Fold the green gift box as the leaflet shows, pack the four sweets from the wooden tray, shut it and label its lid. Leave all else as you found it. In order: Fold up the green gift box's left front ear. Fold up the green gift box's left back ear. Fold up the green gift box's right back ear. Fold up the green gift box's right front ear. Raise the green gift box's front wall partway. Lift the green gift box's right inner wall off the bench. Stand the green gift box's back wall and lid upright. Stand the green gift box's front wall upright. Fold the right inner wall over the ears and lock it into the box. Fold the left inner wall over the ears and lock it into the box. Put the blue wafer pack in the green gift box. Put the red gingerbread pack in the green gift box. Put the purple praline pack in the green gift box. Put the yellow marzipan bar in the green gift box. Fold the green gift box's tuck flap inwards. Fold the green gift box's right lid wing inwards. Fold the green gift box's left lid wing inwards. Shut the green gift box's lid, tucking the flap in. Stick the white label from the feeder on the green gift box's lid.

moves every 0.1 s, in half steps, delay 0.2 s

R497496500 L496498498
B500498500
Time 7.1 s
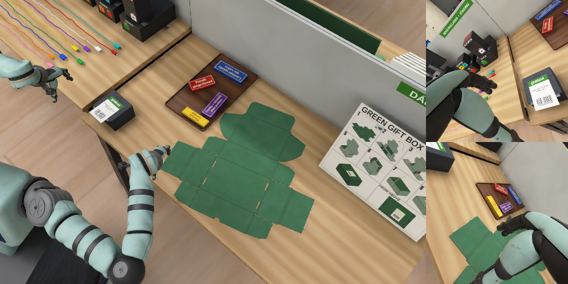C559 R454791404500600500533500595080t513490603i518589604m503590605e444758309 L371763461500600500467500406081t513510603i518411604m503410605e290711457

B500493499
L500496497 B500486498
L505496496 B500479497
B500473496
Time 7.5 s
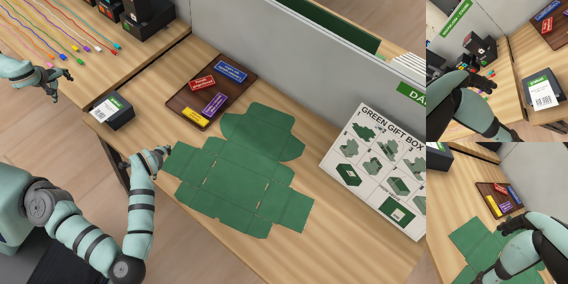C559 R456791403500600500533500594080t513490603i518589604m503590605e447758307 L373763460500600500467500406081t513510603i518411604m503410605e294711456

R503500495 B500466495
B500460494
B501455493
B501449493
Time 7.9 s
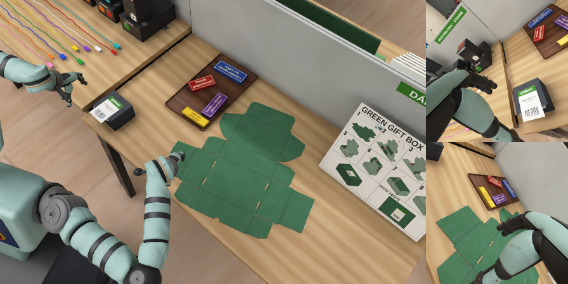C559 R471791396500600500534500594080t513490603i518589604m503590605e459758301 L389763455500600500465500406081t513510603i518411604m503410605e309711452

B500444492
B500440491
B500437491
B500434491
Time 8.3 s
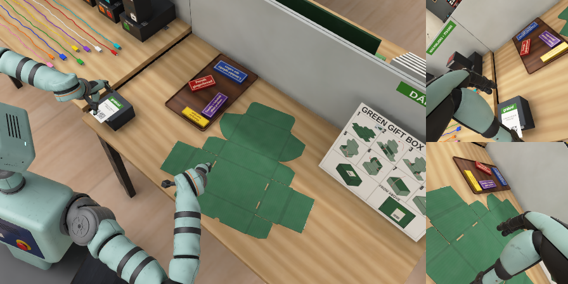C559 R495791384500600500537500593080t513490603i518589604m503590605e481758289 L414763445500600500463500407081t513510603i518411604m503410605e334711444

B500432490
B500430489
B500429489
B500429490
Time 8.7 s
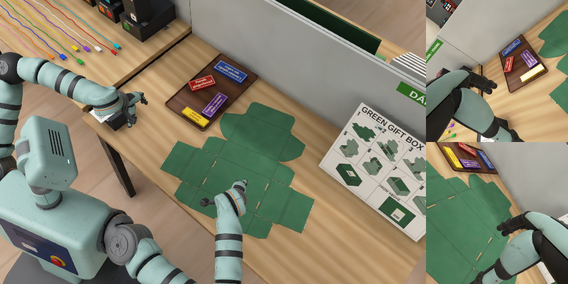C559 R524791369500600500540500592080t513490603i518589604m503590605e507758274 L445763432500600500460500408081t513510603i518411604m503410605e365711434

B500429490
B500430490
B500432490
B500434490
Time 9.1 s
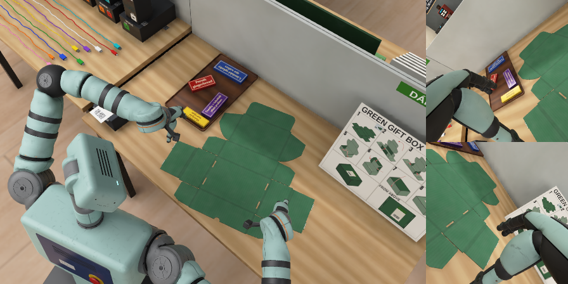C559 R550791354500600500542500591080t513490603i518589604m503590605e527758262 L474763420500600500458500409081t513510603i518411604m503410605e389711425

B500437491
B500440491
B500445492
B501450493
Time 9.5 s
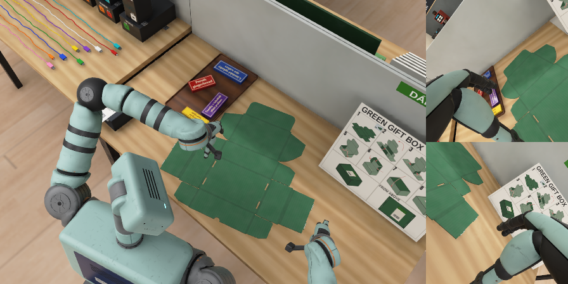C559 R577791338500600500545500589080t513490603i518589604m503590605e552758247 L502763405500600500455500411081t513510603i518411604m503410605e418711414

B501455493
B500460494
B500466495
B500473496
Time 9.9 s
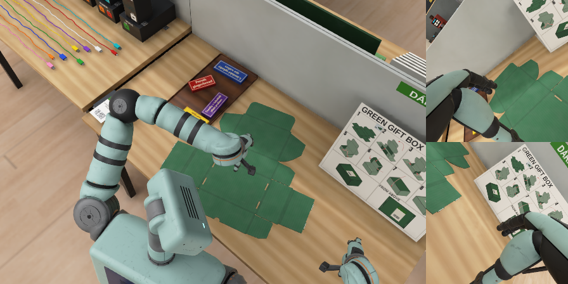C559 R597791325500600500547500588080t513490603i518589604m503590605e570758234 L524763395500600500453500412081t513510603i518411604m503410605e441711404

B500480497
B500486498
B500493499
hold
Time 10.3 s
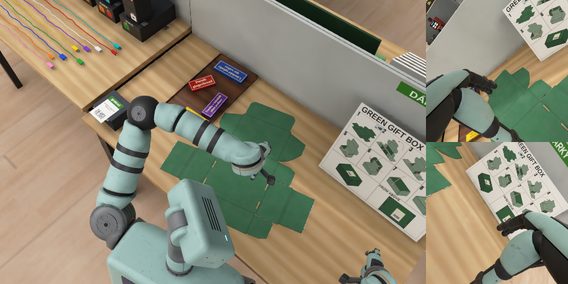C559 R608791318500600500548500588080t513490603i518589604m503590605e582758226 L535763388500600500452500412081t513510603i518411604m503410605e454711398

hold
hold
Li499500500m500507500
Li497500500m500525495
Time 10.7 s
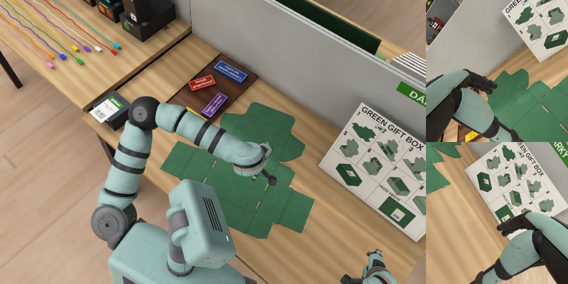C559 R608791318500600500548500588080t513490603i518589604m503590605e582758226 L535763388500600500452500412081t513510603i518411604m503410605e455711398

Li496500500m501545478
Li496500500m502544461
Li498500500m500527464
Lm500508480
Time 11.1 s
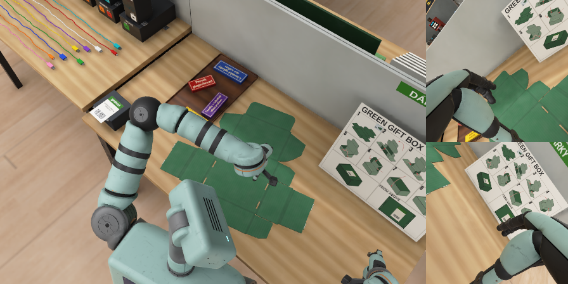C559 R608791317500600500548500588080t513490603i518589604m503590605e582758226 L536763388500600500452500412069t513510603i515411604m505447593e455711397

Lm501502492
hold
hold
L497500497497500500500m500500499
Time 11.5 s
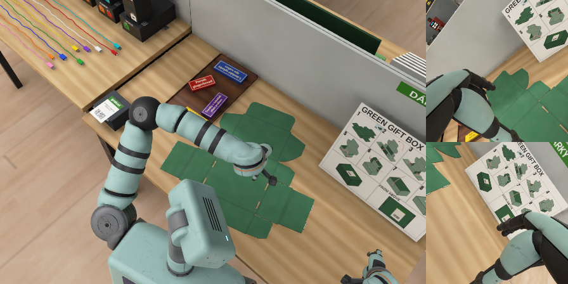C559 R608791318500600500548500588080t513490603i518589604m503590605e582758226 L535763388500600500452500412061t513511603i513411604m505463564e455711397

L496506490492502499500
L497512481483502499500e499512511
L496520471472502498500e499516514
L497524460463504497500e497526521
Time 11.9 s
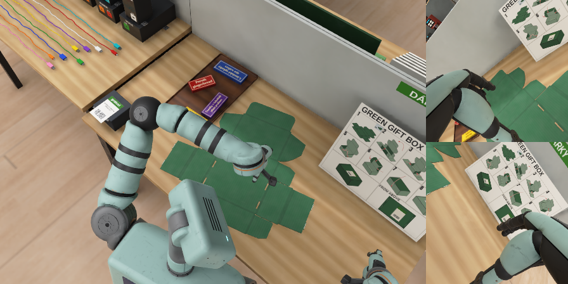C559 R608791318500600500548500588080t513490603i518589604m503590605e582758226 L535764386500600495451496413061t513511603i513411604m505464563e455712398

L498524449454504495500e495532525
L497520439442502494500e494538529
L498510430434500494500e489544533
L497498423426498490500e487556537
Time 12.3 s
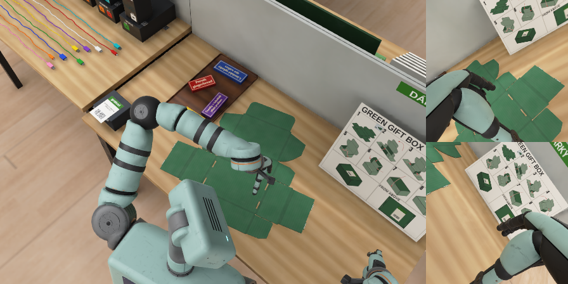C559 R608791318500600500548500588080t513490603i518589604m503590605e582758226 L536770376502594465449471419061t513511603i513411604m505463563e454716402

L497482423417494490500e485560537
L499460429407488490500e477566538
L501438441399480490500e472572538
L504418462393474492500e469576535
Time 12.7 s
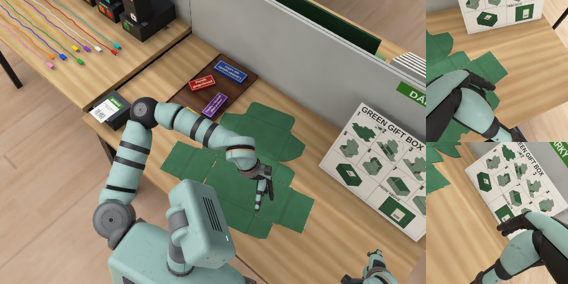C559 R608791318500600500548500588080t513490603i518589604m503590605e582758226 L537765356511551415448430451061t513511603i513411604m505463563e450730412

L508402493387468495500e468580530
L511394531381462500500e461588528
L512396572378458505500e454590524
L509412611374454511500e451588516
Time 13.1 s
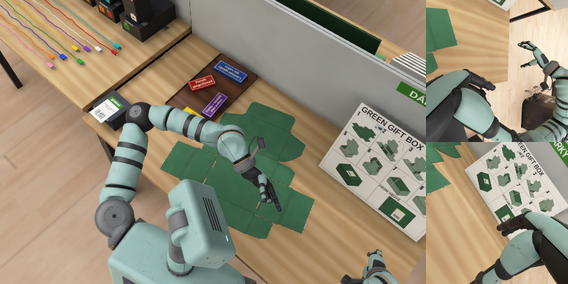C559 R608791318500600500548500588080t513490603i518589604m503590605e582758226 L539746352531483407450413499061t513511603i513411604m505463563e445742417

L505440646373450518500e445592510
L498478671373450525500e444592503
L488522685373450531500e441590496
L474566684375452536500
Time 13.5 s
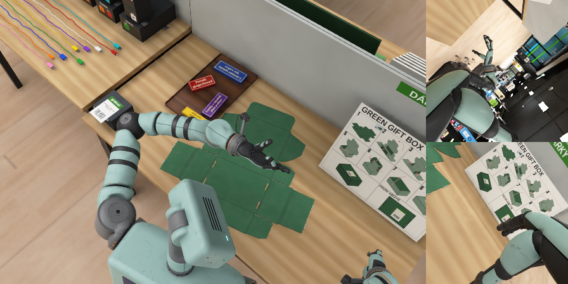C559 R608791318500600500548500588080t513490603i518589604m503590605e582758225 L542729386564425483447441561061t513511603i513411604m505463563e431764420

L458606666378458542500
L443636639380462545500e436572478
L430658606385466547500e437570473
L417664566390472547500e437562467
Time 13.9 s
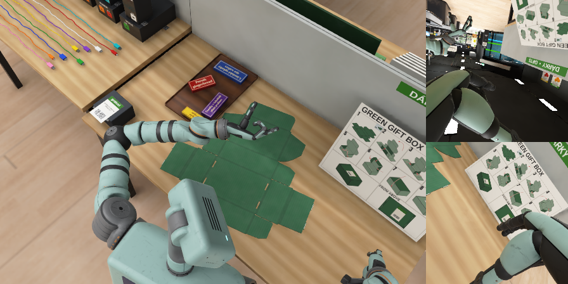C559 R608791318500600500548500588080t513490603i518589604m503590605e582758225 L536747422574461554436483575061t513511603i513411604m505463563e420776418

L404652533399478545500e436554463
L395634504406484541500e432546458
L391614481414490538500e435538456
L392592461423496533500e437532454
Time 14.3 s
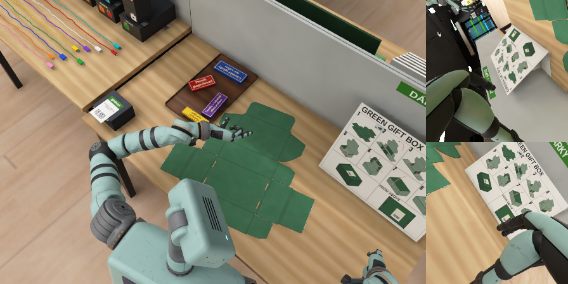C559 R608791318500600500548500588080t513490603i518589604m503590605e582758225 L514788434560546565422518559061t513511603i513411604m505463563e402792409

L397574449430500529500e442524455
L404556441437504528500e448516458
L411538437444508524500e453510461
L421526439450508519500e459506464
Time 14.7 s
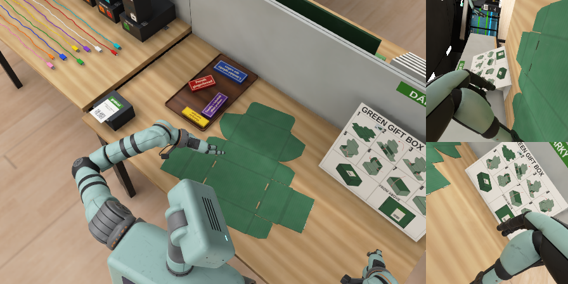C559 R608791318500600500548500588080t513490603i518589604m503590605e582758226 L494805424547581535416528547061t513511603i513411604m505463563e391797401

L432514443458510515500e464502468
L440506449466510513500e471500472
L449502457472510511500e476498478
L459498464478508508500e483498483
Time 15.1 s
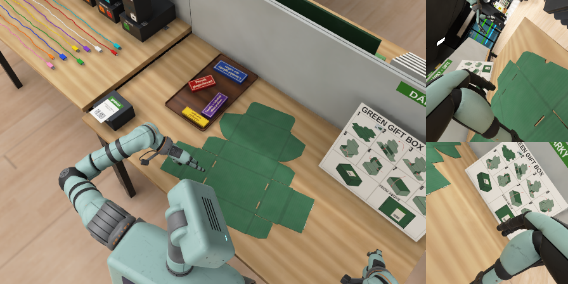C559 R608791318500600500548500588080t513490603i518589604m503590605e582758226 L476811409535594499415533542061t513511603i513411604m505463563e380798391

L469496474484506506500e487498488
L481496484490504504500e492498494
L491498492
hold
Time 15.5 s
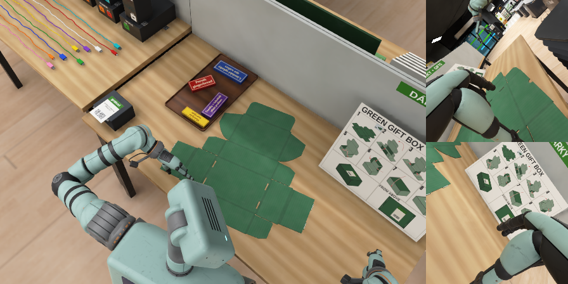C559 R608791318500600500548500588080t513490603i518589604m503590605e582758226 L469811403531594486416534542061t513511603i513411604m505463563e377798388

hold
L499496498
hold
hold
hold
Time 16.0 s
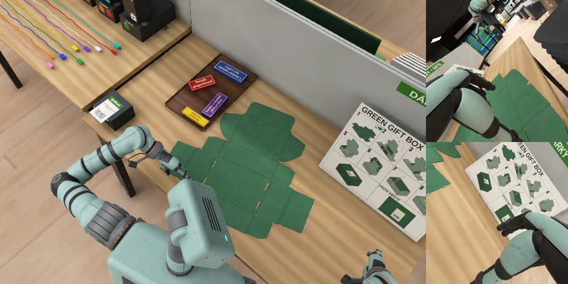C559 R608791318500600500548500588080t513490603i518589604m503590605e582758226 L469811402531594485416534542061t513511603i513411604m505463563e376798387

L497496497
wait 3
Rm500499500
Ri498500500m500487500
Ri497500500m500460488
Ri496500500m501453471
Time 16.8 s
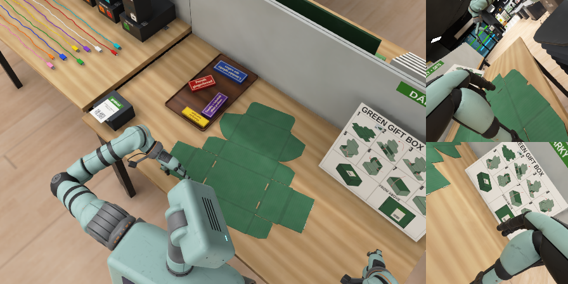C559 R608791318500600500548500588080t513490603i518589604m503589605e582758226 L468810402531594485416534542061t513511603i513411604m505463563e376798387

Ri497500500m502464460
Rm502484468
Ri499500500
hold
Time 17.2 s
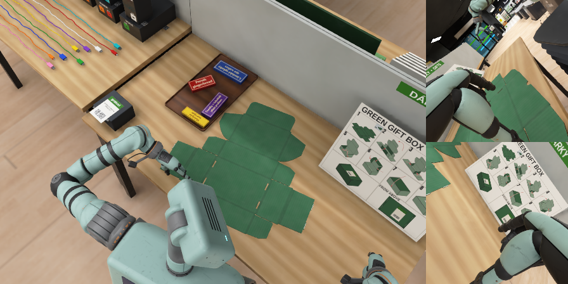C559 R608791318500600500548500588062t513490603i514589604m505539572e582758226 L469810402531594485416534542061t513511603i513411604m505463563e376798387

hold
Re504514502
Re511542509
Re513560512
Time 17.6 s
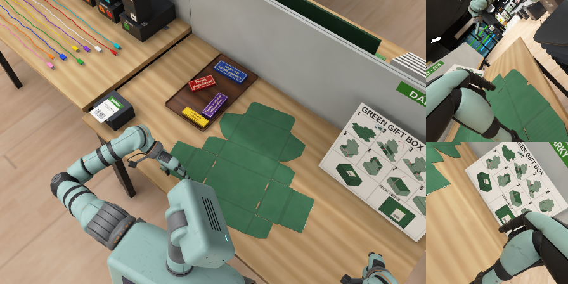C559 R608791318500600500548500588061t513490603i513589604m505537563e582758226 L469810402531594485416534542061t513511603i513411604m505463563e376798387

Re514564517
Re514568522
Re515566529
Re513562531
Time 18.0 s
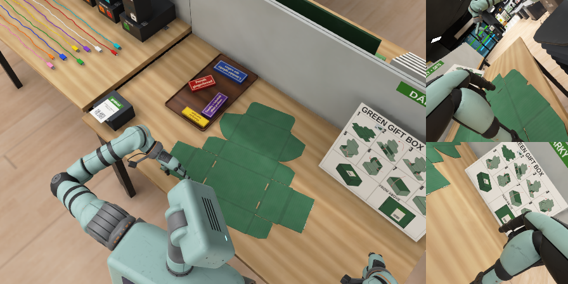C559 R608791318500600500548500588061t513490603i513589604m505537562e584770228 L469810402531594485416534542061t513511603i513411604m505463563e376798387

Re511558531 L499496498
hold
hold
hold
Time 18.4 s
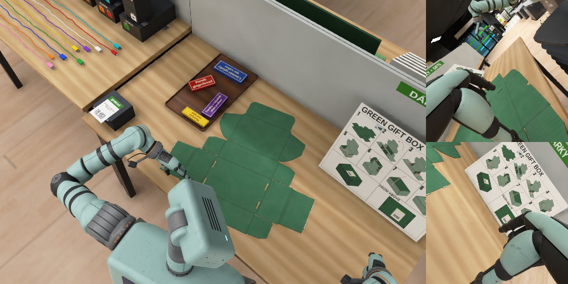C559 R608791318500600500548500588061t513490603i513589604m505537562e587785235 L469810402531594485416534542061t513511603i513411604m505463563e376797387

R491506542500496500500e525492526 L499506498t500498500i499501500
R483514584500494500500e549476553 L499514498t500493501i499507501
R480516599500494500500e554464562 L500518500t500490499i499511497
R476518598500492500500 L500518500t500488494i500514491
